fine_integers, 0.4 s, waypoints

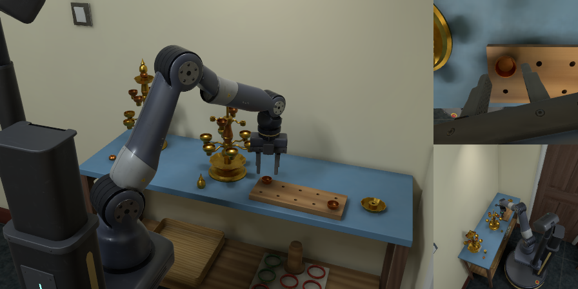R 461 -284 68, 0 0 -100, 25 -97 0, 44. Base. Camera -704 -574 774, 83 33 -46, 36 -93 -1
46112,-28400,6819,-31162,-3959,-2,4375,0,0,0

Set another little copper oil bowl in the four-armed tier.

46309,-28451,3593,-31151,-3921,17,4375,4,10,4
